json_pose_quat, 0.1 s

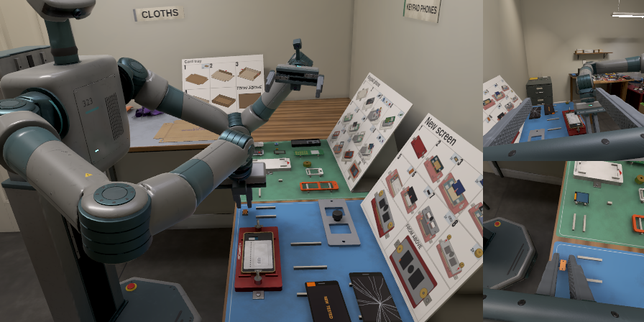R 511 7 36, -11 50 -86, 98 21 0, 18. L 627 174 312, 4 -100 -7, -99 -5 12, 128. Camera 770 -853 576, -26 87 -42, 96 26 -7
{"right": {"position": [0.511, 0.007, 0.036], "rotation": [0.207, -0.605, -0.750, -0.167], "gripper": 0.018}, "left": {"position": [0.627, 0.174, 0.312], "rotation": [0.501, 0.557, -0.474, 0.463], "gripper": 0.128}}

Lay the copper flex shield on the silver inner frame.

{"right": {"position": [0.512, 0.007, 0.025], "rotation": [0.208, -0.605, -0.751, -0.164]}}
